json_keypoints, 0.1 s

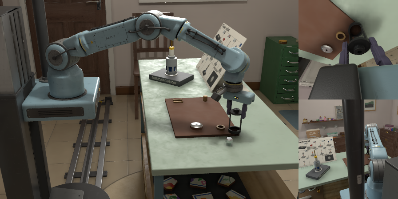R 698 -265 85, 0 1 -100, 75 -66 -1, 45. Base. Camera 328 -1369 612, 6 92 -39, 100 -7 -1
{"arm": {"points": [697.9, -266.8, 205.5, 673.8, -243.9, 85.7, 722.3, -286.8, 85.3]}, "base": [0.0, 0.0, 0.000]}

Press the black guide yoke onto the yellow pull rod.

{"arm": {"points": [698.0, -266.7, 205.5, 677.6, -247.1, 85.7, 718.6, -283.4, 85.4]}}
